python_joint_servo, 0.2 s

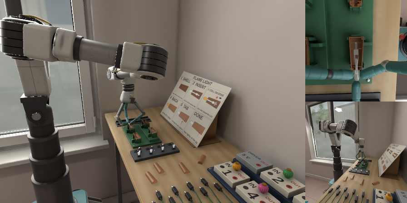R joints 82 21 -109 121 73 -79 -46, 397 20 10, -4 -6 -100, -86 50 0, 13, tips 0 -12 166, 12 7 166, -11 7 167. Torso joints 362. Base. Camera 169 -924 492, 34 88 -33, 93 -36 0
arm.servo_j([1.440, 0.373, -1.901, 2.117, 1.279, -1.383, -0.811])
arm.gripper.move(0.013)
arm.move_thumb(0.000, -0.012, 0.166)
arm.move_index(0.012, 0.007, 0.166)
arm.move_middle(-0.011, 0.007, 0.167)
torso.move(0.362)
base.move(0.000, 0.000, 0.000)

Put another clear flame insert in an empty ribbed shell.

arm.servo_j([1.460, 0.381, -1.886, 2.139, 1.302, -1.395, -0.806])
arm.gripper.move(0.015)
arm.move_thumb(0.000, -0.013, 0.167)
arm.move_index(0.013, 0.007, 0.166)
arm.move_middle(-0.012, 0.007, 0.167)
